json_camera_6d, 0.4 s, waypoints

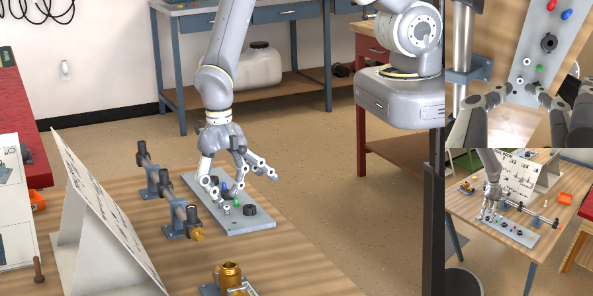R 6 103 1762, 7 95 32, 84 -23 49, 24, tips 0 -25 176, 30 123 159, 0 22 178, -30 125 157. Base. Camera 735, -7 -95 -32
{"arm": {"position": [0.006, 0.103, 1.762], "rotation": [-0.538, -0.231, 0.811, 0.840, -0.229, 0.492], "gripper": 0.024, "thumb": [0.000, -0.025, 0.176], "index": [0.030, 0.123, 0.159], "middle": [0.000, 0.022, 0.178], "ring": [-0.030, 0.125, 0.157]}, "base": [0.000, 0.000, 0.000]}

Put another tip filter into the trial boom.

{"arm": {"position": [0.009, 0.131, 1.775], "rotation": [-0.553, -0.227, 0.802, 0.830, -0.232, 0.506], "gripper": 0.024, "thumb": [0.000, -0.025, 0.176], "index": [0.030, 0.125, 0.157], "middle": [0.000, 0.023, 0.178], "ring": [-0.030, 0.124, 0.157]}, "base": [0.000, 0.000, 0.000]}
